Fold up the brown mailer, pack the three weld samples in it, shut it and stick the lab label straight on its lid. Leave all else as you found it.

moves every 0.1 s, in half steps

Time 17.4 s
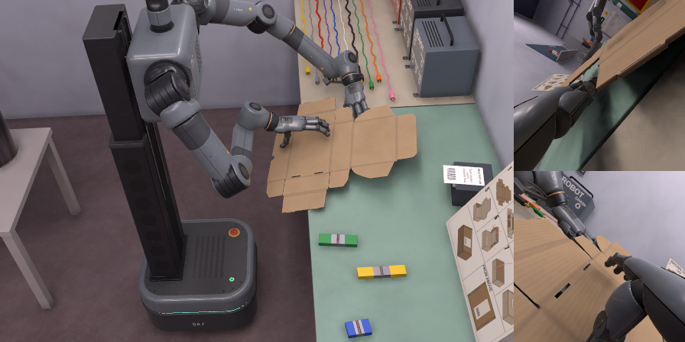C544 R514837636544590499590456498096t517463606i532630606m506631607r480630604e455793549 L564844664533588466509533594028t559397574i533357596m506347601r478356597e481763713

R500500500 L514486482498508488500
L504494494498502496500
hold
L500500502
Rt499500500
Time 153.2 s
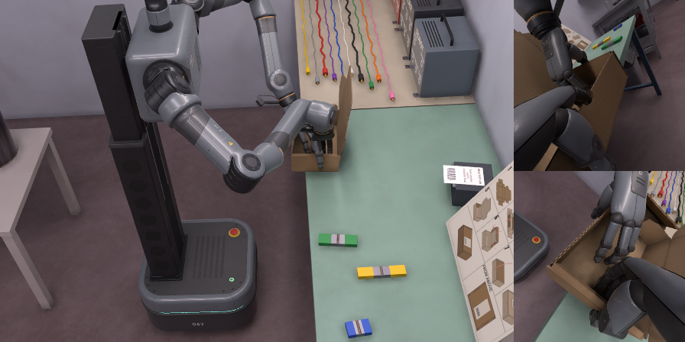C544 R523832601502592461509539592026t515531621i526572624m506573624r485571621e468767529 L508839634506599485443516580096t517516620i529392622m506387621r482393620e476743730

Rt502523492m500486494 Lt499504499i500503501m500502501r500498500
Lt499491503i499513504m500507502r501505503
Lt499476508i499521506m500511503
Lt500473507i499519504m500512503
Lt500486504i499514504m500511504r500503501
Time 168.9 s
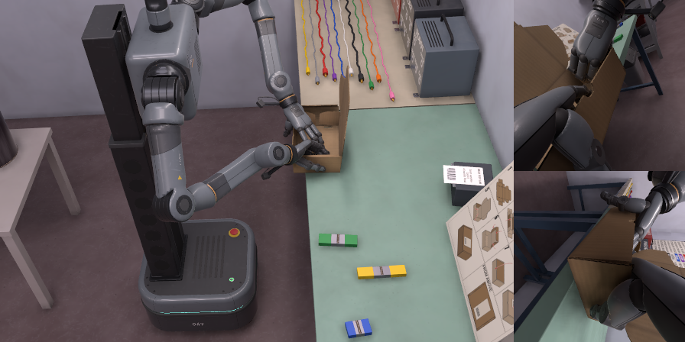C544 R524833598577562487517500599005t516537623i525558624m506559623r486560621e419789523 L508841635507599484442517580096t517531612i531380614m506377615r481379612e475745731

R512514498498490490500
R516516496500488490500 Lt499502499m500517505
R518520494500488490500
R518520492
R514522492t503518494i500495498m500498500 Lt500502499
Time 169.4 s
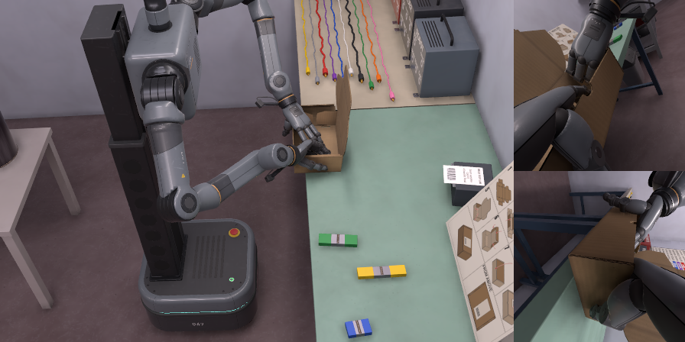C544 R526833599579561492510500599005t516536623i524558623m506558623r486559621e423786520 L508840635507599485442516580096t516533611i531380614m506380616r481379612e475745731

Lm500514504
Rt502513496i500496499
Rt500504499i500499500m500499500r500499500 Lm500513504
R512524490t499499500i500501500m500500499r500501500
Rt499499500i500502500m500501499r500502500 Lt499504497m500512504
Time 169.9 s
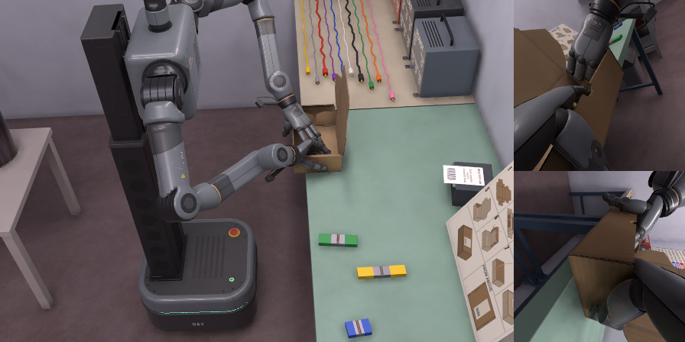C544 R526832599580560492510500599007t517535624i525558624m506559623r486560621e423786520 L508840635507599485442516580096t517531612i531380614m506380616r481379612e475745731

Rt499499499i500503500m500502499r500503500
R510524490t499498499i500503500m500503500r500503500 Lt499505496
Lm500511504
Ri500499500m500500501
Ri500499500m500499500 Lt499504497
Lt498505497
Lt498505496m500510504
hold
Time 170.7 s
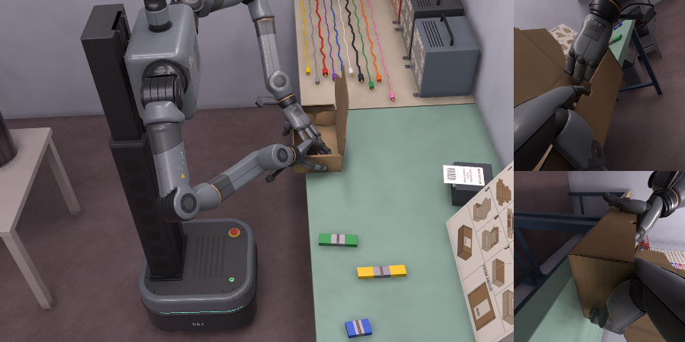C544 R526832599580559493509500600011t516532623i525560624m506561623r486563621e423786520 L508840635507599485442516580096t516533610i531380614m506380616r481379612e475745731

Lt499506495
hold
Lt499506496m500510504
hold
Lt500505496
R510524488t500496500i500503500m500503500r500503500 L500512502m500509504
R510518490500496506500t501490501i501510501m500510501r499509500 L502488502
R510510490500494518500t501485500i501516501m500516501r499514500 L502458502m500509503
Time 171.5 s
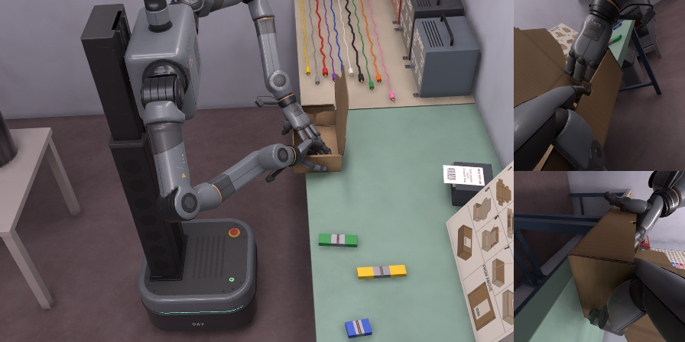C544 R526833599578562493509500600018t516529623i525563624m506564623r486566621e425785519 L507839635505599485442515580096t516535610i531380614m506384618r481379612e475743731

R512500492503494524500t501485500i502516501m500516501r499514500 L506436498t500504497m500502500e518420492
R504490498503494526500t500489500i501511500 L504426498t500497503m500493497
R498484502501494528500 L500414502t501495505m500492497
R498480502501494530500t500500501i500499500m500500501r500499500 L498408508500502500500t501495504i500501501m500499502r500503502
R496464500501496534500t500496500i500504500m500504500r500504500 L500428516498506490500t500491503i499507505m500508506r501508506
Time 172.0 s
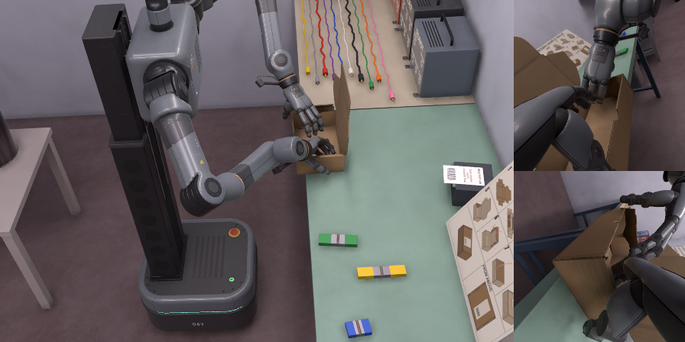C544 R527830599561579498504500600049t516513624i527579624m506579624r484579621e443767511 L508818636504599486443514581096t517527616i531380614m506381617r481380613e476721731

R494450498501498536500t500493500i501508500m500508500r499508500 L503456522495512480500t500490504i499510507m500511507r501512508
R492440500501500538500 L501474530493518474500t500489505i499511507m500506503r501510506
R490440504501500538500t500499500i500501500m500501500r500501500 L497482536493520470500t500494503i500504502
R490452508501500532500t500496500i500503500m500503500r500503500 L497488534493516474500t500488503i500505501m500504500
R492466512501500526500t500493500i501506500m500506500r499506500 L497492526495512480500t500503498i500502502m500502501
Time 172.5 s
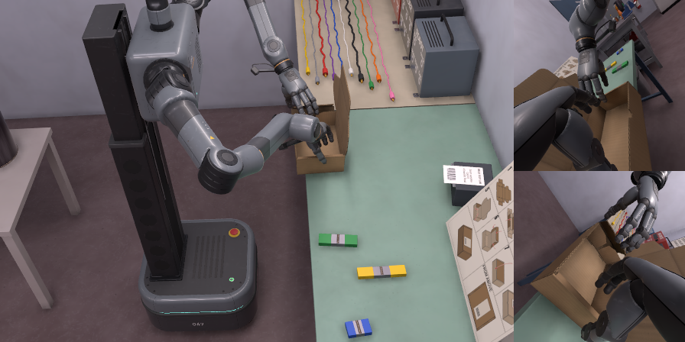C544 R524817600534594499503500600061t516508624i527586625m506586624r484586621e456746509 L508809643524595479460529587096t517514621i529391621m506391623r482392620e458728745

R496476514501500522500 L497494520496510484500t500500501
R499482520500500518500 L496494518496510484500
R499492538498500516500 L497494522498510484500t500491503i500504501m500503501
R499502554498500514500 L495492522498510484500t500499500i500501500m500500501
R500506560500500512500 L495490522496510484500t500501500m500499500
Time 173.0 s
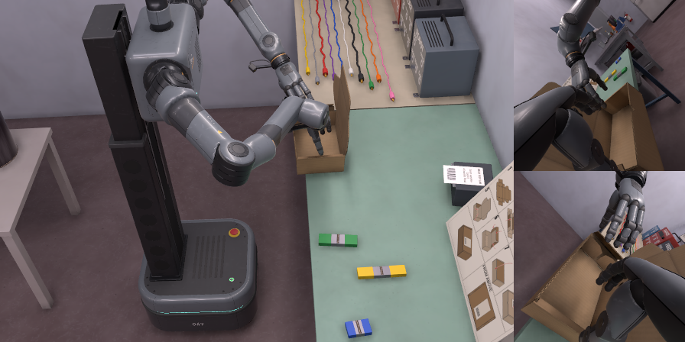C544 R523813608517598499503501600075t516501624i528592625m506592624r483592621e464746515 L507807649535590474474536589096t517510622i529395623m506394625r482392620e441742751

R501520554500500510500 L493488524495510480500t500503499i500498500
R499544544500500510500 L489486530493512476500t500501500
R499568530 L487484534493516472500
R498590512500500502500 L489486536493518470500
R498592500 L505494538489516474500t500499500i500501500m500501500r500503501
